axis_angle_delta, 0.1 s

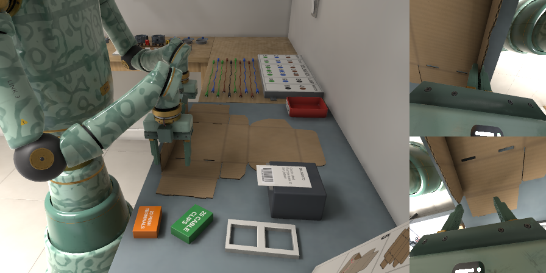R 350 -136 59, 2 0 -100, 100 -3 2, 69. L 326 137 47, 0 0 -100, -100 4 0, 3. Base. Camera 506 -801 518, -9 86 -50, 100 10 -2

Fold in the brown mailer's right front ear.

right position: -1.2 2.7 0.0; rotation: -0.01 0.77 -0.64 0.8
left position: 0.0 0.1 -0.1; rotation: 0.47 0.85 0.21 0.3; gripper: 0.0
base: 0.0 0.0 0.0
